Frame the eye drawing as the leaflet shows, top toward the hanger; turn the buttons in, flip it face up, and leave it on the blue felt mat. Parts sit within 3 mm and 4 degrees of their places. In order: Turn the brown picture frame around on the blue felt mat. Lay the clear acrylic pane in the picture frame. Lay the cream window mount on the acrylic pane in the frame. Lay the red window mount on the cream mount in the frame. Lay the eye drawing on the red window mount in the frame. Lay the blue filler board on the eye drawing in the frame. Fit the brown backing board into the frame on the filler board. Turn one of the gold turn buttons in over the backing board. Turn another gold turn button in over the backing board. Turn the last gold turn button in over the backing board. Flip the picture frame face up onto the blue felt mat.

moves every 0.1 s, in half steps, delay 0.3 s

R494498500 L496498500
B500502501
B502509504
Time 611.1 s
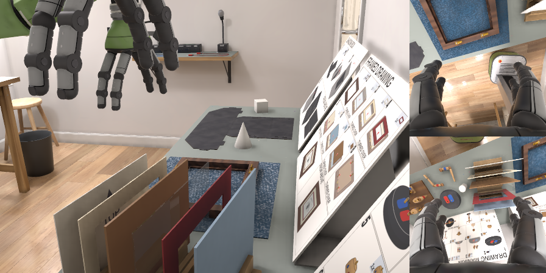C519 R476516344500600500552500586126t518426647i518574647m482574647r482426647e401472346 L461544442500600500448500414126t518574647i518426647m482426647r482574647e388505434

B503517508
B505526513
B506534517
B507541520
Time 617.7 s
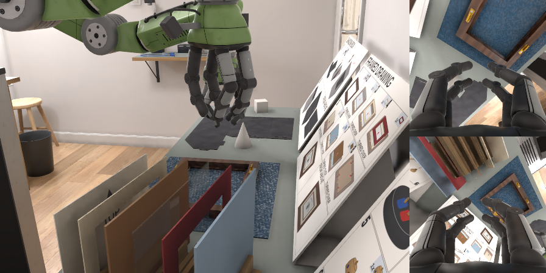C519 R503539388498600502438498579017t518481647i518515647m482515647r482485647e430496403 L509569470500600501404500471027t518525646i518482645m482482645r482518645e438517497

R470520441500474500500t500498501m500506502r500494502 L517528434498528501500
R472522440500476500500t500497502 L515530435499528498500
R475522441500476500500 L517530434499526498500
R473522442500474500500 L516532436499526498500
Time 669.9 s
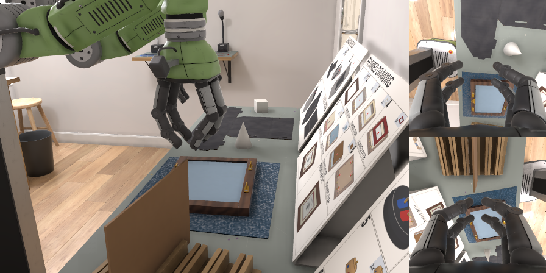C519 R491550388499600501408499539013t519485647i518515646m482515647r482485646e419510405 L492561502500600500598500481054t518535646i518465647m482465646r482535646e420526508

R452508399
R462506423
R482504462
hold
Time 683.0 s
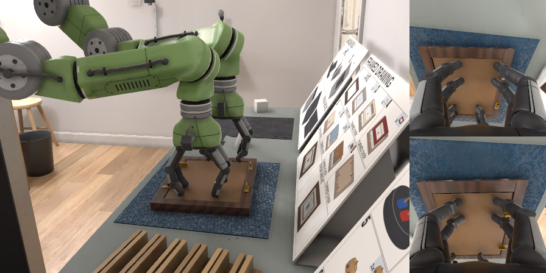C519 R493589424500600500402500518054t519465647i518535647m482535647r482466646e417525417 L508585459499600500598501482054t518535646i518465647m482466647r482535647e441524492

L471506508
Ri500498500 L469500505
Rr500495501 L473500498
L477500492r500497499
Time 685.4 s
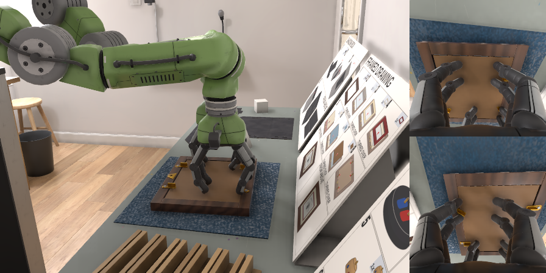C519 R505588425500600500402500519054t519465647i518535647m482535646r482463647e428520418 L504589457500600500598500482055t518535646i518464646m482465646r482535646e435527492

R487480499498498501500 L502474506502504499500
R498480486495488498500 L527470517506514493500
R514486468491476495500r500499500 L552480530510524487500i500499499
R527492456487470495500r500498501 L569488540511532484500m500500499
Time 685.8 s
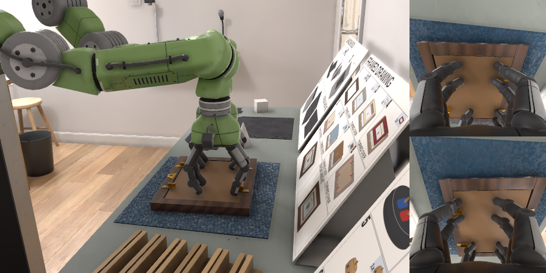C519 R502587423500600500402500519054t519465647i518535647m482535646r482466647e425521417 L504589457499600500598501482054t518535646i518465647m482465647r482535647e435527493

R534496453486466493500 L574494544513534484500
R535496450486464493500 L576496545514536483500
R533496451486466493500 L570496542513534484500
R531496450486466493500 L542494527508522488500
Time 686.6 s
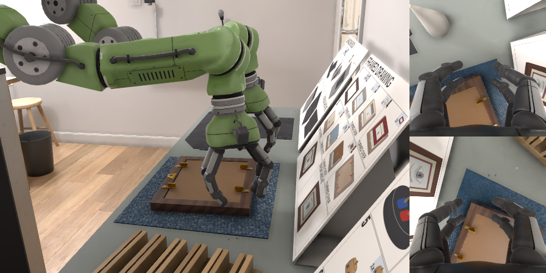C519 R512584408509599487402507480054t519465647i518535647m482535646r482465647e429518414 L528584471518598510584490446054t518535646i518465646m482465646r482535647e444525493

hold
hold
hold
hold
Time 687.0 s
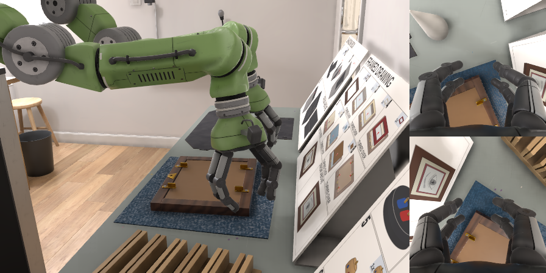C519 R516584402515598484406509467054t519465647i518535647m482535646r482465647e429518413 L528584471520598510583489445054t518535646i518465646m482465646r482535647e444525493

R496498502
hold
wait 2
R498520501 L497520499
R498540501 L499540498
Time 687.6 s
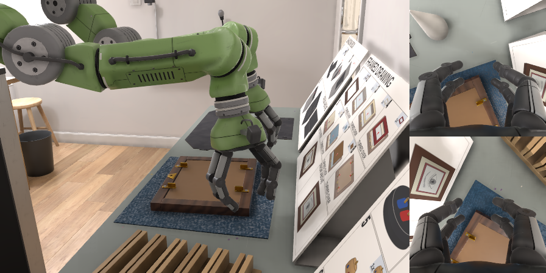C519 R515584403515598484406509467054t519465647i518535647m482535646r482465647e429518414 L528584471520598510583489445054t518535646i518465646m482465646r482535647e444525493

R499542503 L498542496
R501530506 L499530492
R501516513500500500500 L494516487
R501504517m500500501 L493504483
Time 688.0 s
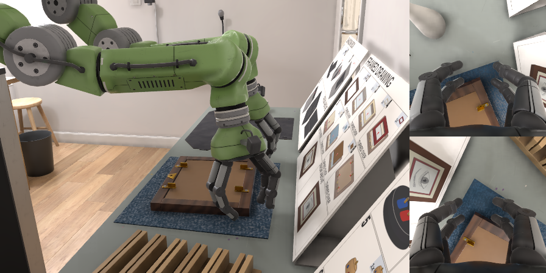C519 R515589403514598483406508468054t519465647i518535647m482535646r482465647e429519414 L529589471519598511583490445054t518535646i518465646m482465646r482535647e444526493

R499504518 L493504483m500500501
R500500515 L495500485
R497486512 L494484487
R496464511 L495464489
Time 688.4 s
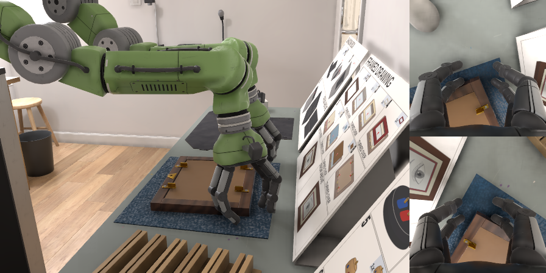C519 R516592405514598483406508467054t519465647i518535647m482535646r482465647e431518414 L528592468520597511583490445054t518535646i518465646m482465646r482535647e445525492

R502440506500502496500m500493500 L501440491498498496500m500505500
R505428502499502494500m500491499 L505426491498498494500m500508499
R511422500499502494500m500489499 L510422489497498493500m500509499e508490494
R520420496500502491500m500487499 L518420486496498491500m500510499e514490492
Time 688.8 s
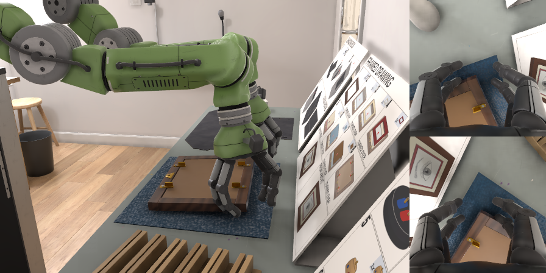C519 R517587406514597483406508467054t519465647i518535647m482542647r482465647e430518415 L528587467520597511582490444054t518535646i518465646m482459647r482535647e444525491

R527420493499502487500m500486498 L524422481495498489500m500511499
R529424492498502486500m500485498 L530422478495498485500m500512499
R529430492497502484500m500485497 L530428478495498485500
R529434492499502483500m500485497 L526434480495498485500m500512498
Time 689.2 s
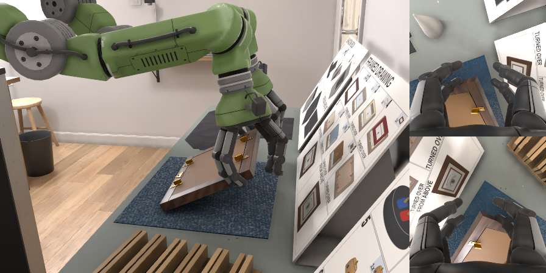C519 R520572405521596482407514466054t519465647i518535647m482541648r482465647e430517415 L531572466526596510581484444054t518535646i518465646m482460647r482535647e445524491

R526444495500504485500m500485497 L524444481495498485500m500512498
R521452498499504487500m500485497 L521452482494498487500m500512497
R513454501499502487500 L513454484494498487500m500512497
R506456504501502487500m500485497 L503454488494498485500m500513497
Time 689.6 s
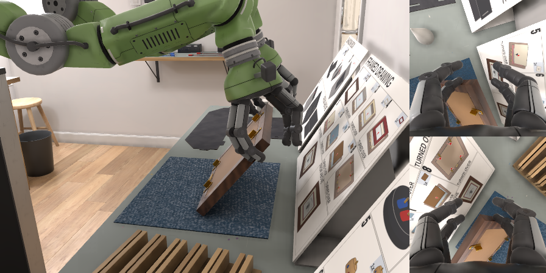C519 R527559401532593480409524466054t519465647i518535647m482538647r482465647e431514414 L538558463537593508579474444054t518535646i518465646m482462647r482535647e447521489

R493472509501502487500m500484497 L490472491494498487500
R480492513500502489500 L476492495495498489500m500512498
R461502517501502491500m500484497 L462500497494498492500m500512498
R450500520502502490500 L448500501494498492500
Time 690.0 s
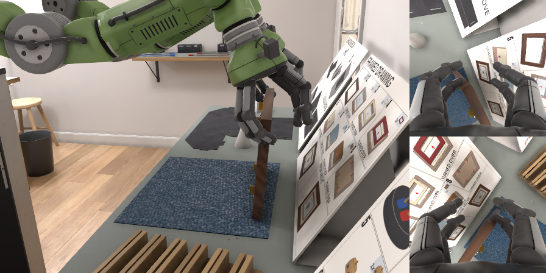C519 R530551400539589478411530466054t519465647i518535647m482537647r482465647e430514414 L542551462544589507576466445054t518535646i518465646m482464647r482535647e447520489

R438500522502502490500 L436500504494498492500
R427504523501502491500m500484497 L425504504494498492500
R421514523500502491500 L419514504494498492500m500513497
R420526526503502492500 L417524505495498493500m500513498
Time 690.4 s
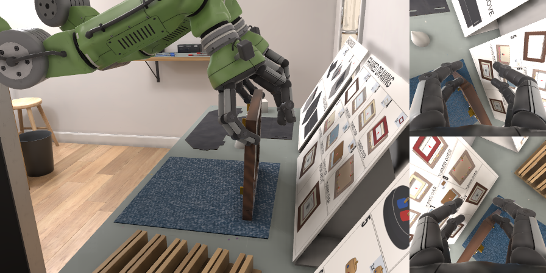C519 R522551401546586476414537465054t519465647i518535647m482536647r482465647e421520415 L533551463551586505573459445054t518535646i518465646m482464647r482535647e439526492

R424536526504502494500 L421536504495498493500
R430546524502502495500 L427544503495498493500
R436556523501502493500 L434554503495498493500
R441562521503502492500 L440560502493496494500
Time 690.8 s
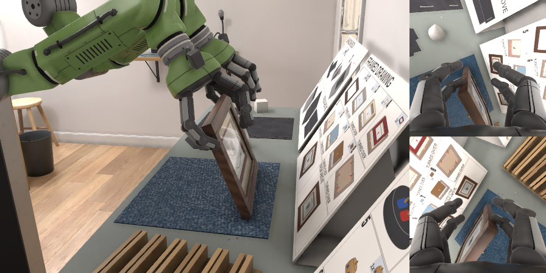C519 R505554404552582475417542464054t519465647i518535647m482535646r482465647e403528415 L517554467557582504570454445054t518535646i518465646m482466646r482535647e422532498

R448562520503502492500 L445562500493496494500
R454562520503504492500 L452562499492498492500
R463560516503504492500m500485498 L462558497494498492500
R471554515503502492500 L470552496495498493500m500511499
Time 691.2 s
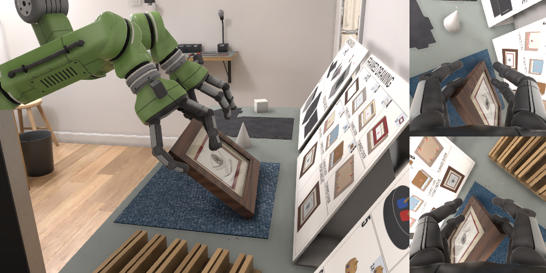C519 R492566407555579474419545463054t519465647i518535647m482535646r482465647e385533415 L504566469560580504568451446054t518535646i518465646m482466646r482535647e406536508

R480544513503502492500 L478542494493498494500
R486536513503502492500 L484534494493496494500
R491530510504502494500m500485497 L490528491494496496500
R496524511 L493524490
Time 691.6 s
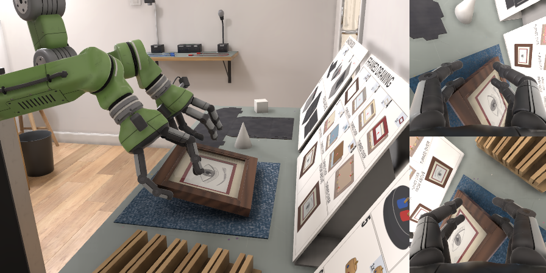C519 R485579408559576473421548463054t519465647i518535647m482535647r482465647e373536413 L496579470565576503565447446054t518535646i518465646m482465647r482535647e396537515

R499512509 L496512491
R499502509m500484497
Lm500511498
hold
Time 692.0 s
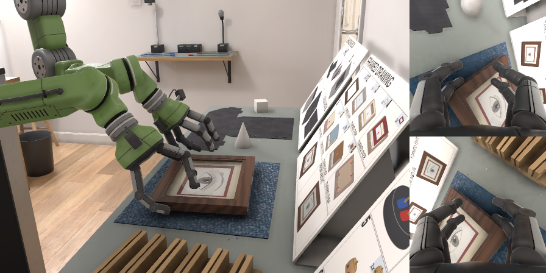C519 R484585409561574473422551463054t519465647i518535647m482535647r482465647e369537412 L495586471566575503564445446054t518535646i518465646m482465647r482535647e394538517

R501500508 L501498491m500510498
R499500503 L501498497
R498498494 L502498504m500509498
R498496486m500487497 L504496514
R494490476504504498500m500491498 L504490524496498500500m500506498
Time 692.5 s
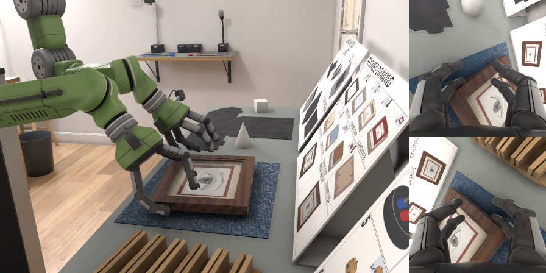C519 R483586408561575473422550463054t519465647i518535647m482534646r482465647e369537412 L495586471566575503564445446054t518535646i518465646m482466647r482535647e393538517

R478470470506508499500m500497499 L492470536496496502500m500501499
R464448468510512502500m500509502 L476448541495492504500m500493501
R458436468512514502500m500512502 L471436543493490505500m500492502
R456434469512516502500m500511502 L472436545494490507500m500493501
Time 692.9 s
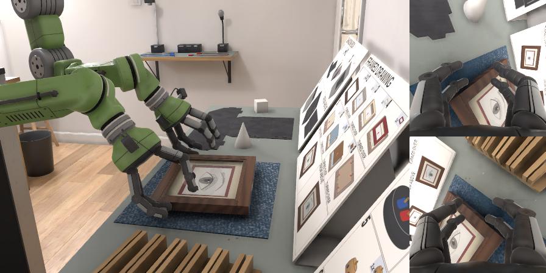C519 R482585405561575474422552465054t519465647i518535647m482522644r482465647e368536413 L495585475566575502565444448054t518535646i518465646m482474645r482535647e392537518

R457436466512516503500m500507501 L473436544496492506500m500496501
R459438465512514503500 L474436542496492506500
R460438467512514503500 L474438542495490509500e482492495
R461440471510514502500 L476442541497492508500e487496490
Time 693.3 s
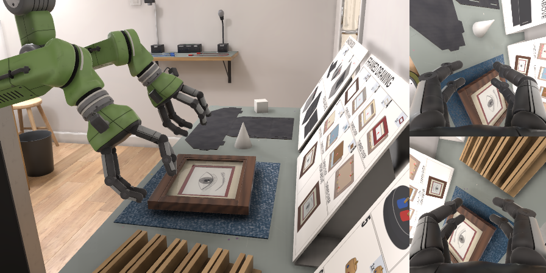C519 R473571398557578475418553478054t519465647i518535647m482533646r482465647e362534414 L490571484563578502570445455054t518535646i518465646m482466646r482535647e385534520

R476462480505510502500 L485464526
L495486509499498503500
R499498498 L501498502500498500500
hold
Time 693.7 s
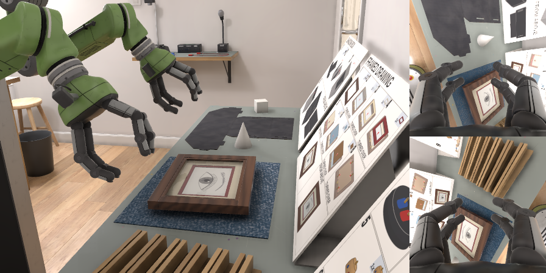C519 R465559391554581476416554491054t519465647i518535647m482535647r482465647e358531416 L484559492559581503575447460054t518535646i518465646m482465647r482535647e380532519

hold
hold
hold
hold
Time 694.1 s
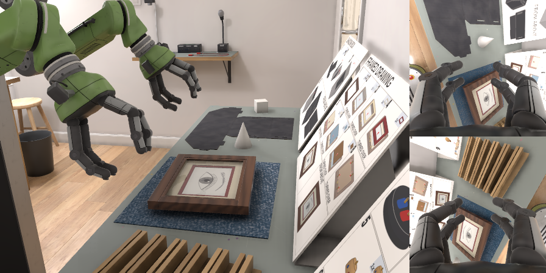C519 R465558391553581476416553492054t519465647i518535647m482535647r482465647e359530417 L484558493559581503575447461054t518535646i518465646m482465647r482535647e380532519

L500500500
hold
hold
hold
hold
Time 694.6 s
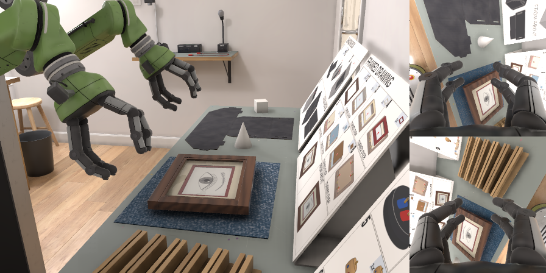C519 R465558391553581476416553492054t519465647i518535647m482535647r482465647e359530417 L484558493559581503575447461054t518535646i518465646m482465647r482535647e380532519

hold
hold
L500500500
hold
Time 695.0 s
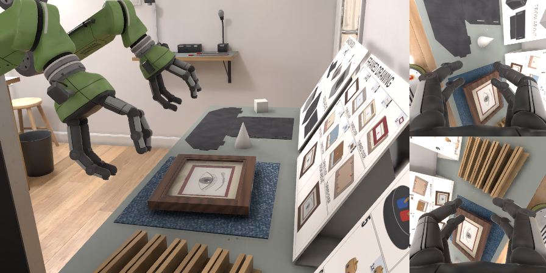C519 R465558391553581476416553492054t519465647i518535647m482535647r482465647e359530417 L484558493559581503575447461054t518535646i518465646m482465647r482535647e380532519

done
